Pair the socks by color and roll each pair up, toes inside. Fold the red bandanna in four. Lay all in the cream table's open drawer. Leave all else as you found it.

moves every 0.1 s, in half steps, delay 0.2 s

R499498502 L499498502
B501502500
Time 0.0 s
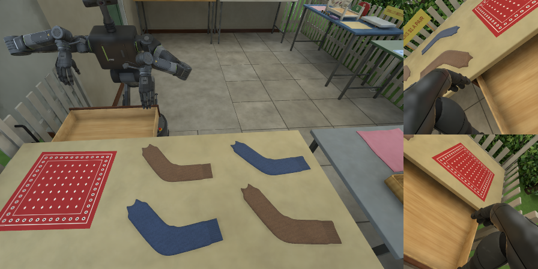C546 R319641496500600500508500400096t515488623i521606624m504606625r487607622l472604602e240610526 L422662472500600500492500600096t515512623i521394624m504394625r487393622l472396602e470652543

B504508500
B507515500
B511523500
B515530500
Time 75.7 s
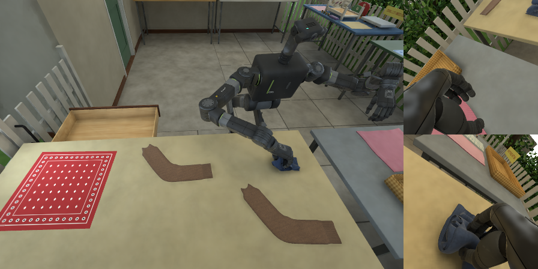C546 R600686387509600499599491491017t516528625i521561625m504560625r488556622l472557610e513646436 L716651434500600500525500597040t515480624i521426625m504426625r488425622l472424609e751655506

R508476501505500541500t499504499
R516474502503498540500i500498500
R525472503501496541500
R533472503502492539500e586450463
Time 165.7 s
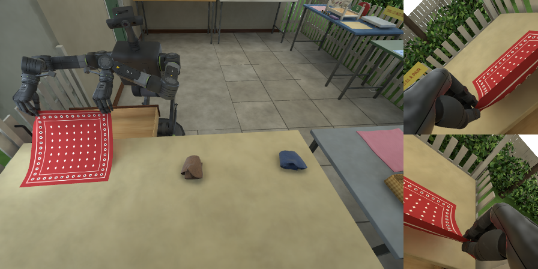C546 R303645425499599485492485401000t515539626i521551626m504549626r487547622l473549609e267631519 L381645432499599485508515599000t515463625i521449626m503451626r488453622l472451609e458629463

hold
L502498501
hold
hold
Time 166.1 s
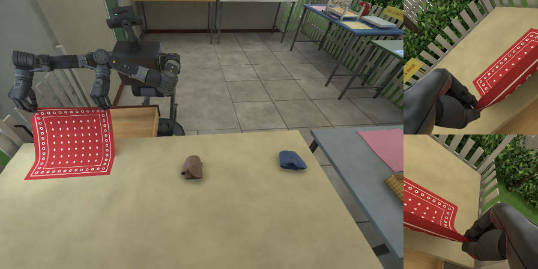C546 R303643425499599490492490401000t515539626i521551626m504549626r487547622l473549609e268629516 L381643432499599489508511599000t515463625i521449626m503451626r488453622l472451609e457626464

hold
hold
hold
hold
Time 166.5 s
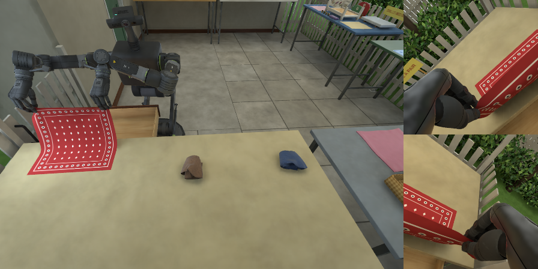C546 R303642425499599489492489401000t515539626i521551626m504549626r487547622l473549609e268629516 L381643432499599489508511599000t515463625i521449626m503451626r488453622l472451609e458626464

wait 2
R499510470 L500510468e506488502
R498522435 L498524435e504490501
R499530416497500501500 L499530416497500501500
R499532416 L499532416
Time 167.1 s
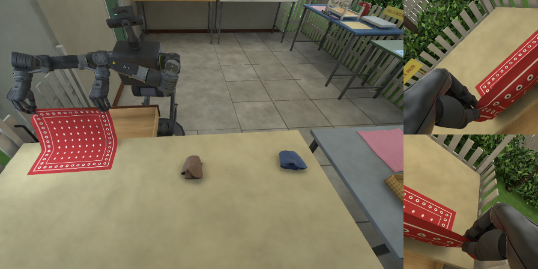C546 R303645419499599489492489401000t515539626i521551626m504549626r487547622l473549609e270630512 L380645426499599489508511599000t515463625i521449626m503451626r488453622l472451609e458624464

R500538425e527504455 L501538423
R503546432496500500500 L504546431496500500500
R507550434 L508552432
R508552436496500500500 L507554434496500500500
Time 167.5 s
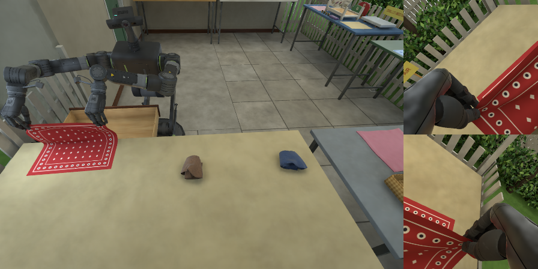C546 R302654402499599488492488401000t515539626i521551626m504549626r487547622l473549609e276631502 L380654409499599488508512599000t515463625i521449626m503451626r488453622l472451609e456630463

R509558444 L508560443e490530498
R506562453 L506564453e491530501
R505562459 L505564459e489534500
R507560462 L505564459e485536500
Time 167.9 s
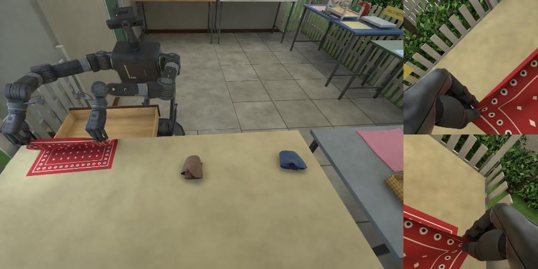C546 R304666389499599487492487401000t515539626i521551626m504549626r487547622l473549609e282635494 L382666396499599487508513599000t515463625i521449626m503451626r488453622l472451609e454636463

R506558464 L507560462e485532500
R504548467 L505548465e481526503
R504540474 L504538474e481520503
R504530478 L503530477
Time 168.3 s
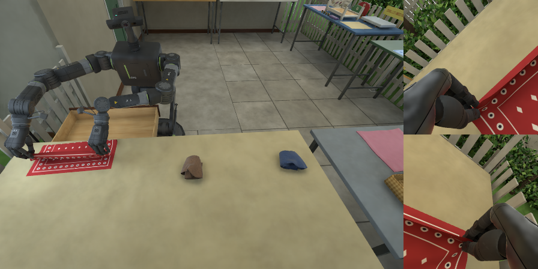C546 R304679381499599487492487401000t515539626i521551626m504549626r487547622l473549609e287640488 L382679388499599487508513599000t515463625i521449626m503451626r488453622l472451609e451642463

R504530478 L504530478
R504526478 L504528480
R503516486 L505518487
hold
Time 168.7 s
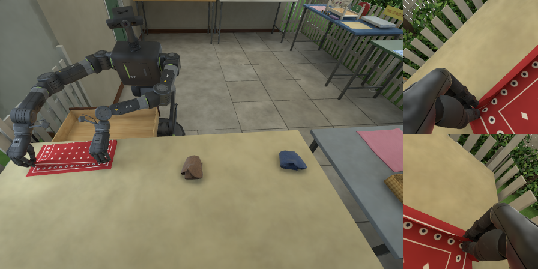C546 R305686376499599486492486401000t515539626i521551626m504549626r487547622l473549609e293643484 L383686383499599487508513599000t515463625i521449626m503451626r488453622l472451609e448645463

hold
hold
hold
hold
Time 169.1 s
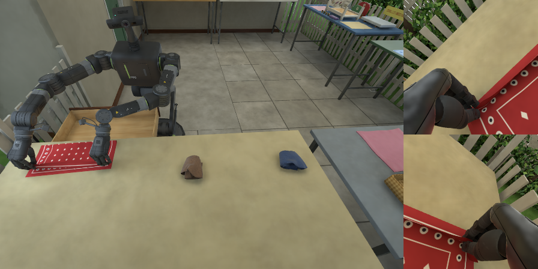C546 R305686375499599486492486401000t515539626i521551626m504549626r487547622l473549609e293643484 L383687382499599486508514599000t515463625i521449626m503451626r488453622l472451609e448645464

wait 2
R503496503t501508498i499497499m500499499r500502500l499502500 Lt501492498i500504499m501501499r500498500l500498500
Rt501499499i500506501m500508500r500509501l498510501 Lt501501499i500495501m500493500r499489501l499492501
Rt500489499i500515500m500514500r500520502l499516501 Lt500510499i500485501m500489498r500484501l499481501
Rt501485499i500517500m501516500r500519500l500518500 Lt500513499i500482500m500485500r500483500l500480500
Rt500486499i500515498m500513499l501511499 Li500484500m500486500r501490499l501486499
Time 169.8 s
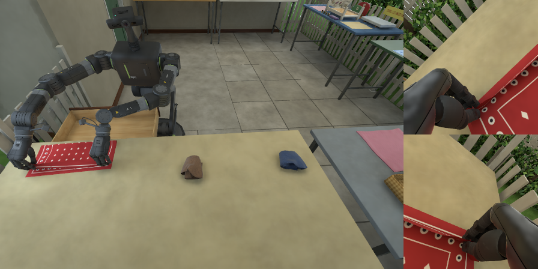C546 R305687375499599486492486401009t515534625i521558627m504559626r487561623l471561610e293643484 L383687382499599486508514599010t515467625i521442627m504442625r487441622l471438611e448645464

Rt500493500i500508499m500508499r500505499l501508499 Li500492499r500492499
Lr500495500
hold
hold
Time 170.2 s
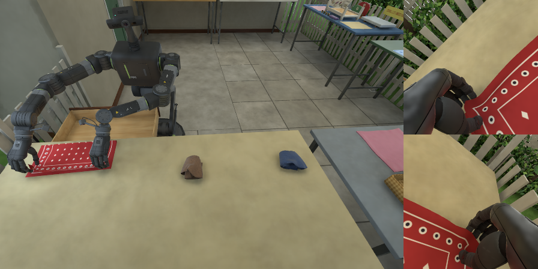C546 R305686375499599486492486401030t515524625i521570625m504569625r487569622l472571609e293643484 L383687382499599486508514599030t515476624i521431626m504431625r488431621l472429609e448645464

hold
R503498499497500501500 L503498499497500501500
R504498491491500501500 L502498490491500501500
R504500484487500501500 L504500484488500502500
R505498483487500501500 L502500484486500503500
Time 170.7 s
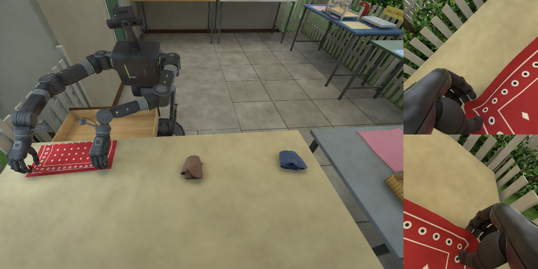C546 R305687374499598482492482402030t515524625i521570625m504569625r487569622l472572609e293644484 L383687380499598482508518598030t515476624i521431626m504431625r488430622l472428609e448646464

R504482489491500501500 L504484489
R503452499 L503454497
R504430517502498501500 L500430515503502499500
R511426539508494501500 L492428538507504498500
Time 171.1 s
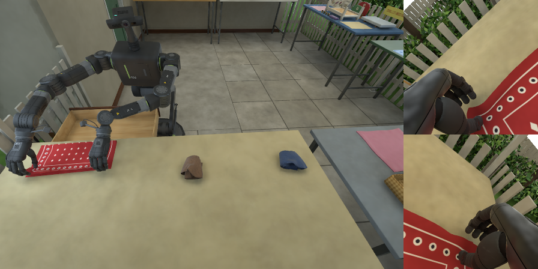C546 R305683371498597478493477403030t515524625i521570625m504569625r487569622l472572609e294644484 L383683378498597478508522597030t515476624i521431626m504431625r488430622l472428609e448645463

R521436560513490501500e471466523 L485438559512506498500e507464498
R527448578515486500500e461470534 L479448575513508499500e509468499
R531454590515482500500 L474454587516508498500e506472500
R531456594515480500500 L473458590516508498500e500476500
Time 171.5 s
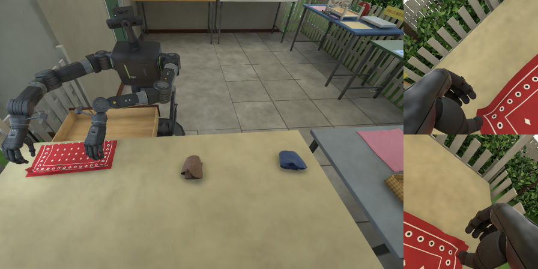C546 R309670382499599485499485401030t515524625i521570625m504569625r487569622l472572609e287637489 L380670389498599484512516598030t515476624i521430626m504431625r488430622l472428609e451638463

R527464573513484499500 L480464572513508499500
R515482538 L492480538
hold
R504498501
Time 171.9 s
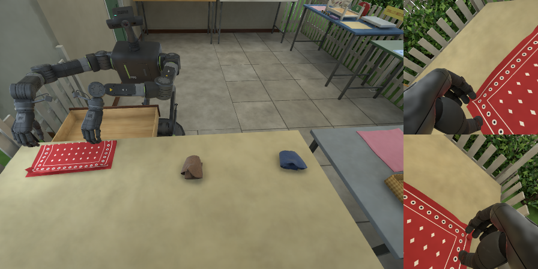C546 R313664397501600492509492401030t515524625i521570625m504569625r487569622l472572609e281634496 L375664403499600492517508598030t515476624i521430626m504431625r488430622l472428609e452634463

hold
hold
hold
L501496503
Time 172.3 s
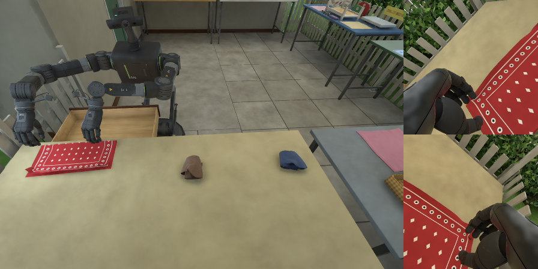C546 R313664397501600493509493401030t515524625i521570625m504569625r487569622l472572609e281634496 L375664403499600493517507598030t515476624i521430626m504431625r488430622l472428609e452634463

R501498503 L503496503
hold
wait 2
R509520482486496499500 L498522488486500503500
R517544462473494498500 L496544473473500504500
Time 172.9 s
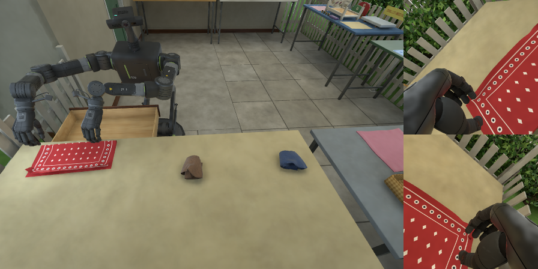C546 R313664397501600493509493401030t515524625i521570625m504569625r487569622l472572609e281634496 L375664403498600493517507598030t515476624i521430626m504431625r488430622l472428609e452634463

R520560450467492496500 L496560466465500506500
R520556450465490495500 L494556467465500506500
R520552456467492496500 L496556473467500506500
R516548465471494497500 L496548477472500506500
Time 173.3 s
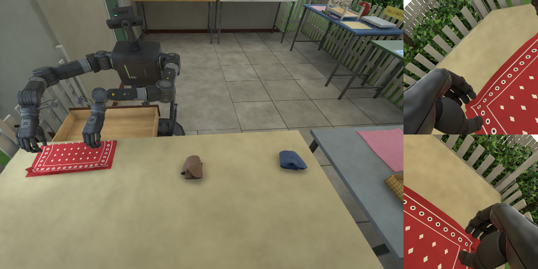C546 R316673388504597476514475404030t515524625i521570625m504569625r487569622l472572609e281643496 L374673396496597475516526595030t515476624i521430626m504431625r488430622l472428609e454643463

R510540480481496499500 L501540487e499528504
R505532493 L501534498e495516502
R502526501498500499500 L501528503
R503528503 L501528503
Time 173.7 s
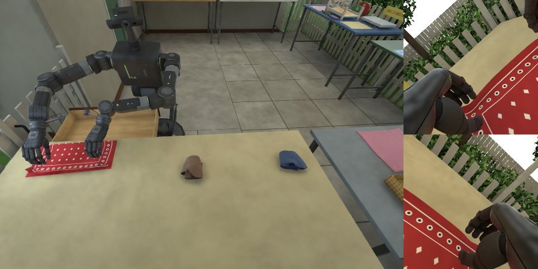C546 R319683381507591460517460410030t515524625i521570625m504569625r487569622l472572609e282649495 L373683391493592460515540590030t515476624i521430626m504431625r488430622l472428609e455649464

R501516503 L502516501
R502504501
L502498501498500499500
hold
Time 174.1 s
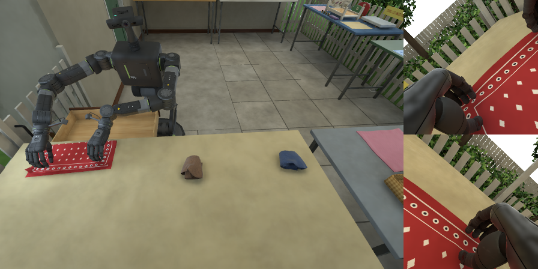C546 R319687381507591460517459410030t515525625i521570625m504569625r487569622l472572609e282651495 L373688392493592460515540590030t515475624i521430626m504431625r488430622l472428609e454651464

L501498503
Rt500499500
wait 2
Rt500498500
L503500499
hold
Rt500498500 Lt501501501
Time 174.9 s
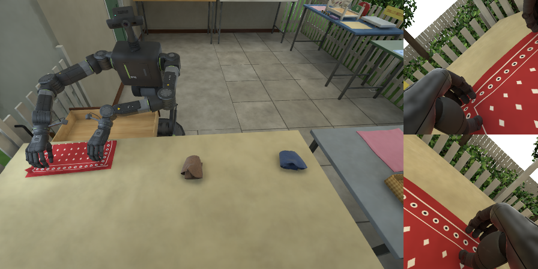C546 R319687381507591460517460410030t515525624i521570625m504569625r487569622l472572609e282651495 L373688392494591460515541590030t515475624i521430626m504431625r488430622l472428609e454651464

hold
hold
R518498488498496499500e513494484 L505500515500504500500t501502500
R532498474498492499500 L510500530500508500500
R541500467496490500500t500498501 L509500538499508502500t500503500
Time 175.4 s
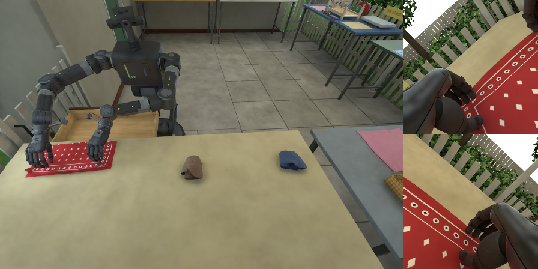C546 R319687381507591460517459410030t515525624i521570625m504569625r487569622l472572609e283650494 L373687392494591460516541590029t515475625i521430626m504431625r488430622l472428609e455651464

R541500467496490500500 L507500537499508502500
R542500471496492499500 L501500535500508500500t499504500
R543500472496492499500t501497501 L499500534501508498500e515496500
R545500473496490500500 L496500533500510500500
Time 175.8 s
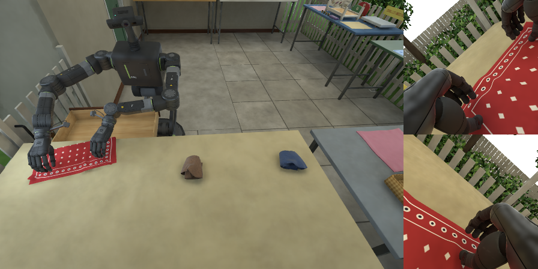C546 R328687373511590459523457413030t514525624i521570625m504569625r487569622l472572609e290650488 L374688400490591460521541589029t515474624i521430626m504431625r488430622l472428609e461653464

R545500473496490500500 L496498531502510501500t500504501
R546500475496490499500t502496500 L493500529502508501500t500504501
R544500476496492499500 L489500528500508500500
R529502486496494499500 L493500519
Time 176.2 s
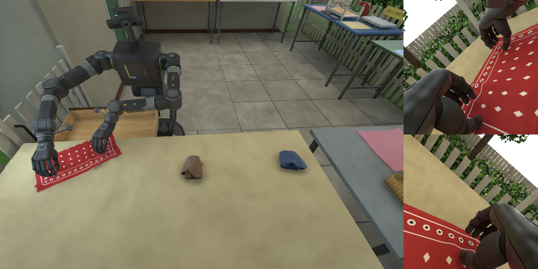C546 R336687368514589457528455415030t514525625i521570625m504569625r487569622l472572609e297651482 L373688405488591461527541587030t515475624i521430626m504431625r488430622l472428609e463652464

hold
Lt501504501
hold
Rt501497501
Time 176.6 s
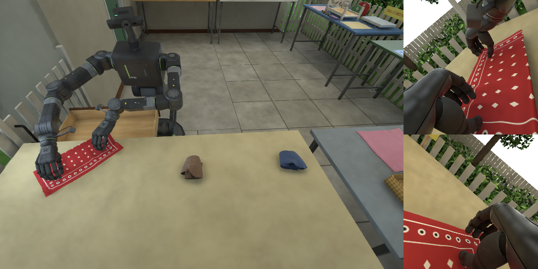C546 R340687366516589457531454417030t515524624i521570625m504569625r487569622l472572609e300652480 L372687408487591461529541586030t514475624i521430626m504431625r488430622l472428609e464652464

hold
R514500497500498500500 L498500506500502500500
R530500488498494499500 L490500513500506500500t501505501
R545502484496492499500 L484500519500508500500
R550502483496490499500 L479502520500510500500t502504500
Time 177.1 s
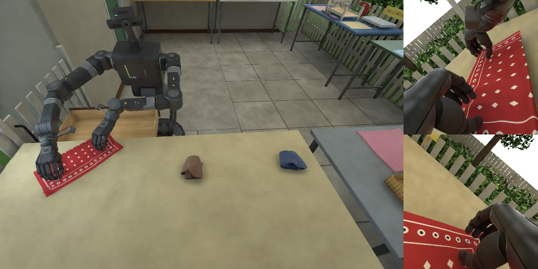C546 R344687364518588456533453418031t515524624i521570625m504569625r487569622l472572609e302653479 L370687410486591461531541586030t514476625i521430626m504431625r488430622l472428609e464652464

R551502486496490499500 L476502516500510500500
R552502488496490499500 L475502514500508500500e486496499
R553502491496490499500 L475500509500508500500
R552502493496490499500 L474500507500510500500
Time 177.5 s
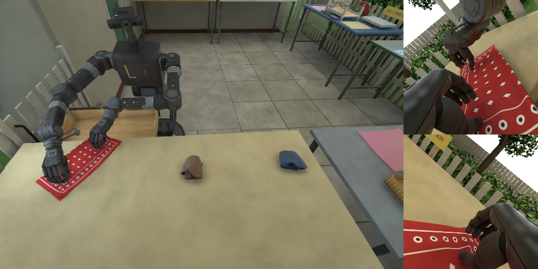C546 R353687361521587456537451421030t515524624i521570625m504569625r487569622l472572609e310655475 L366687412484591462536541584030t515476624i521430626m504431625r488430622l472428609e462652464

R552502495496490499500 L473500504499510502500t502503501
R553502497496490499500 L470500501499510502500
R555502498496490499500 L469500496500508500500
R556502501496490499500t502497501 L469502492500508500500
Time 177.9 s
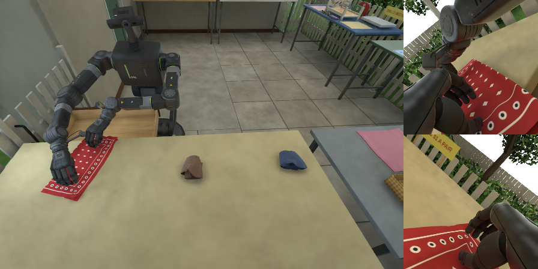C546 R365687359526586455543449426030t515524624i521570625m504569625r487569622l472572609e318657473 L359687413481591464543541581031t515477624i521430626m504431625r488430622l472428609e458652464

R542502502496492499500 L475502492499508502500t502502501
R523502503
R507502503 Lt503501501
Rt501496501 Lt503501500
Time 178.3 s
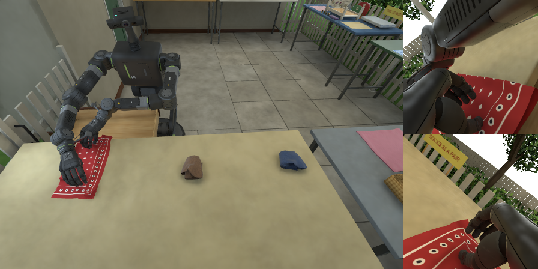C546 R371687359528585455546447429030t516525625i521570625m504569625r487569622l472572609e324658471 L356687412480591465546541579031t515477625i521430626m504431625r488430622l472428609e455652464

hold
hold
hold
hold
Rt500496500 Lt501502500
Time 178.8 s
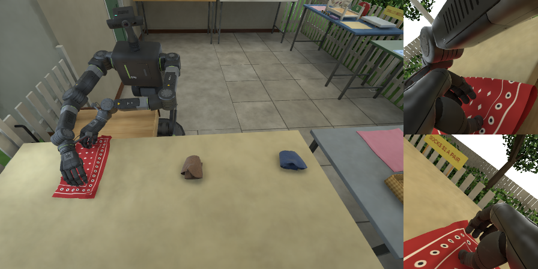C546 R371687359529585455546447429030t515525624i521570625m504569625r487569622l472572609e324658471 L355687412480591465546541579030t516476624i521430626m504431625r488430622l472428609e455652464

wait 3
R503470503t500493500i500502500m500502500r500503500l500502500e494478498 L499468502t500505501i500498500m500498500r500498500l501498500e497478497
R502440505t500486500i500507500m500508500r500508500l500508500 L499438502t500511501i500493500m500492500r500492500l501492500e498460495
R496420516502502501500t500485500i500512500m500513500r501512500l501510500 L503422503500500500500t499514500i500487500m500487500r500488500l501488500
R491432533506502502500t500487500i500515500m500515500r501514500l501514500 L507436509503498497500t499514500i500485500m500485500r500486500l500485500
R479452558511506504500t500493500r500511500 L512454513508496497500r500489500
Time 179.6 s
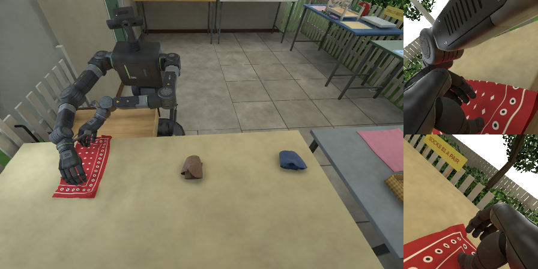C546 R371680359529585455546447429044t515515624i521574625m504574625r487575622l472577609e320651471 L355680412480591465546541579042t516483625i521426626m504426625r488425622l473423610e455646463

R469474584515510506500 L514474519510496496500t500504500
R464484597519512507500l500502500 L518484520511496494500l500499500
R465484600519512507500 L519484523511496494500
R465482600520512510500e432466546 L522482521513496494500
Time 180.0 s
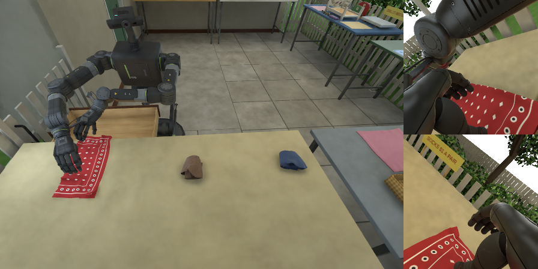C546 R366672372523589461544455422066t515506624i521587625m504587625r487588622l473589609e301642478 L358672415483594470545535582065t515494625i521413626m504413625r487412622l472411609e456641463

R466484596520510508500e444468544 L520484521513496494500
R466482596520510508500t500501500e451472543 L520484521512496492500
R466484596520510508500e454476544 L519484523512496492500
R464484597520512510500 L519484523513496494500
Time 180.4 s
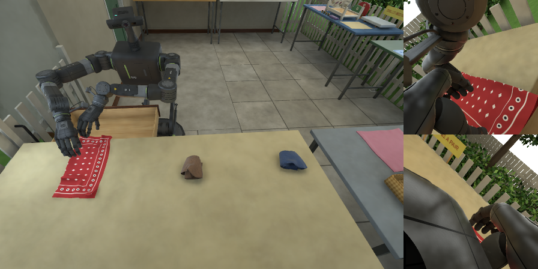C546 R356668395514595473538469413066t515506624i521587625m504587625r487588622l473590609e288636488 L362669420489597479544524587066t515494625i521413626m504413625r487412622l472410609e457637463

R464484597520512510500 L520484521513496494500
R466482596520510508500 L520484521511496494500
R469484589519510507500 L518484520511496494500
R479488558513506505500 L512490513
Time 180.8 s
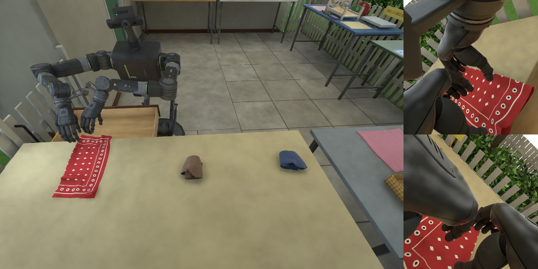C546 R349666413506598483533482407066t515506624i521587625m504587625r487588622l473590609e279632498 L365666424493599486542515589066t515494625i521413626m504413625r487412622l472410609e458634463

hold
R503498503
hold
hold
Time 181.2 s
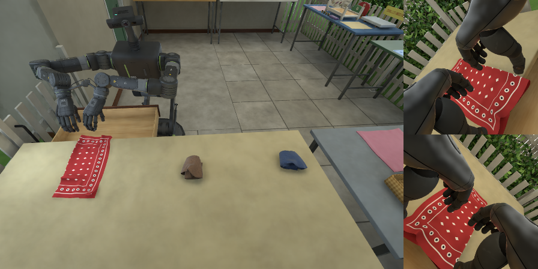C546 R345664423503599489529489405066t515506624i521587625m504587625r487588622l473590609e276631502 L367665426496599490541511590066t515494625i521413626m504413625r487412622l472410609e458633463

hold
L501496503500500500500
L501496503
hold
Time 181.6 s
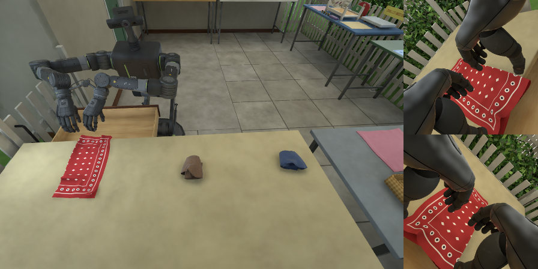C546 R345665423503599490530489405066t515506624i521587625m504587625r487588622l473590609e276631502 L367665426496599490542511590066t515494625i521413626m504413625r487412622l472410609e458633463

hold
R489534513509500504500 L513534510508500497500e507510498
R477572521517500507500e492514510 L525572514516500493500e513528499
R471586523519500506500 L529588514518500492500
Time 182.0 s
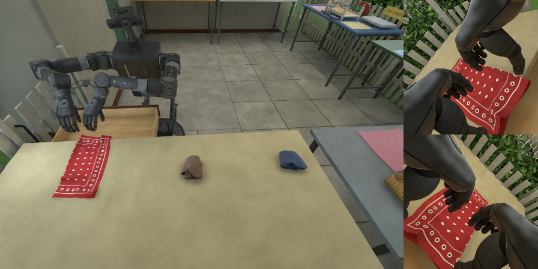C546 R344667424502600492530492405066t515506624i521587625m504587625r487588622l473590609e276632502 L368667427496600492542509591066t515494625i521413626m504413625r488412622l472410609e458633463

R475576520516500504500 L527578513516500493500
R485560516509500504500 L517560511509500495500
R495540507 L507540505
R501528503 L501530503
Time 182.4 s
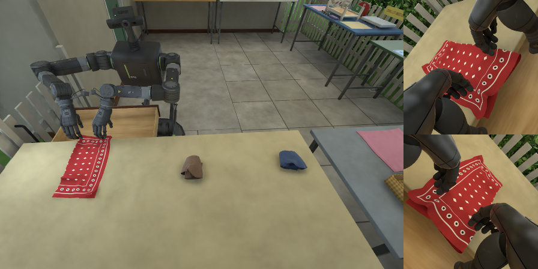C546 R339684428499600503530504405066t515506624i521587625m504587625r487588622l473590609e274636504 L373684430501600503542497591066t515494625i521413626m504413625r488412622l472410609e461641463

R501526503 L502528501
R502516501 L504516501
hold
hold
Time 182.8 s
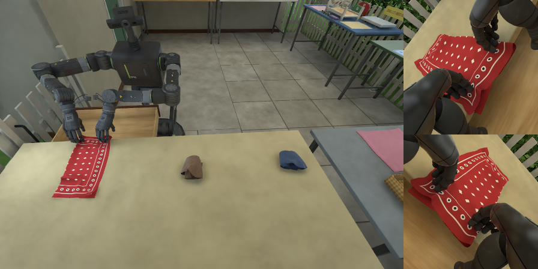C546 R338689428498600503530504405066t515506624i521587625m504587625r487588622l473590609e274638504 L373689430502600503542497591066t515494625i521413626m504413625r488412622l472410609e461644463

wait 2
Lm501499500
R502500501m500501501 L502500501
Li500499499
Rm501501501 L502500501
hold
Rm501502500
Rm500502500 Li500500501
